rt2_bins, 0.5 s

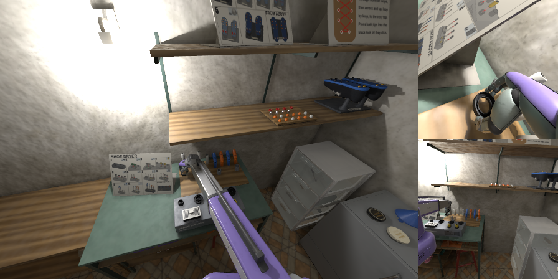R 758 393 63, 0 0 -100, 66 75 0, 53, tips 15 12 122, 24 80 123, 7 80 123, -8 30 73, -17 31 64. Base. Camera 44 175 922, 80 2 -60, 3 -100 0

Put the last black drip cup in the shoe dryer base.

0 43 117 164 128 128 179 119 128 127 128 128 129 128 128 128 128 128 128 130 128 128 129 128 128 128
